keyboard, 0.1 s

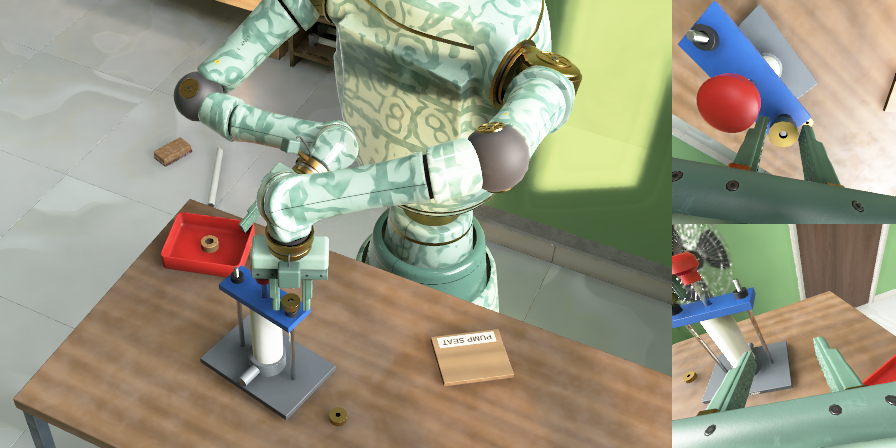R -114 1236 1226, -59 31 -75, -79 0 62, 64. L -58 1184 1030, -1 100 0, 100 1 -1, 35. Base. Camera 1394, 1 70 71, 100 -1 0

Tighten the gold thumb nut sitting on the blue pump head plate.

L> r1 s1 q12
